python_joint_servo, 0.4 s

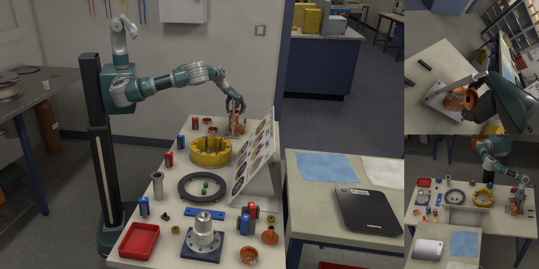R joints 106 8 -114 80 72 -82 90, 629 19 926, -6 -18 -98, 94 -35 0, 51, tips 14 13 124, 24 78 126, 6 80 125, -10 42 56, -22 42 51. Torso joints 622. Base. Camera 220 -1532 1601, 13 88 -46, 99 -15 0
arm.servo_j([1.857, 0.137, -1.990, 1.388, 1.263, -1.434, 1.579])
arm.gripper.move(0.051)
arm.move_thumb(0.014, 0.013, 0.124)
arm.move_index(0.024, 0.078, 0.126)
arm.move_middle(0.006, 0.080, 0.125)
arm.move_ring(-0.010, 0.042, 0.056)
arm.move_little(-0.022, 0.042, 0.051)
torso.move(0.622)
base.move(0.000, 0.000, 0.000)

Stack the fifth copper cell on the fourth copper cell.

arm.servo_j([1.860, 0.137, -1.987, 1.388, 1.266, -1.439, 1.575])
arm.gripper.move(0.054)
arm.move_thumb(0.014, 0.011, 0.124)
arm.move_index(0.024, 0.080, 0.125)
arm.move_middle(0.006, 0.082, 0.125)
arm.move_ring(-0.010, 0.042, 0.057)
